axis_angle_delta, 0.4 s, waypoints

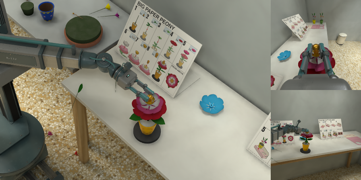R 738 363 263, 98 14 -17, 14 -99 0, 21. Base. Camera 1472 -482 1710, -43 45 -79, 70 71 3

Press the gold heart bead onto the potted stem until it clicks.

position: 0.1 -0.1 -1.2; rotation: -0.08 0.98 -0.21 1.3; gripper: 0.0
base: 0.0 0.0 0.0
